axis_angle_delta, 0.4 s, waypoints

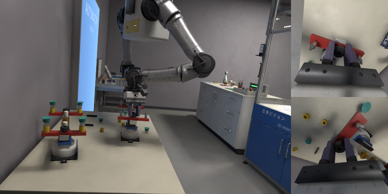R 85 88 170, 0 0 -100, -44 90 0, 27. L 175 337 170, 4 26 -97, 99 -15 0, 27. Base. Camera 599 1258 439, -45 -87 -18, -89 44 10

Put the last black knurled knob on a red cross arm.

right position: 0.0 0.0 0.0; gripper: 0.0
left position: 0.0 0.0 0.0; rotation: -0.72 0.68 0.15 0.5; gripper: 3.9
base: 0.0 0.0 0.0
